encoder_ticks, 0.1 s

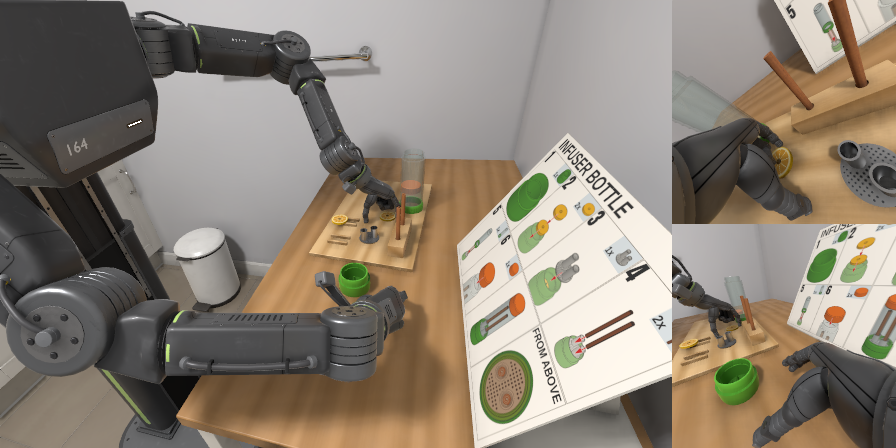R joints 37 12 -31 52 83 -64 -23, 550 -26 36, -43 57 -70, 80 60 0, 81, tips 13 -8 104, 20 86 105, 5 86 105, -8 34 55, -18 33 50. L joints 80 47 -123 95 29 -52 107, 539 281 21, 0 0 -100, -93 -36 0, 48, tips 13 2 104, 12 -81 104, 6 -36 62, -8 -33 55, -18 -33 50. Torso joints 785. Base. Camera 621 -419 471, -24 80 -55, 97 23 -8
2472,2183,1692,2639,2998,1316,1792,81,13,-8,104,20,86,105,5,86,105,-8,34,55,-18,33,50,2954,2588,649,3128,2373,1462,3264,48,13,2,104,12,-81,104,6,-36,62,-8,-33,55,-18,-33,50,785,0,0,2048

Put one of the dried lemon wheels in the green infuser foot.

2473,2182,1692,2637,2998,1316,1790,81,13,-8,104,20,86,105,5,86,105,-9,34,56,-18,33,50,2965,2637,627,3145,2329,1570,3170,48,13,2,104,12,-81,104,6,-36,62,-8,-33,55,-18,-33,50,785,0,0,2048
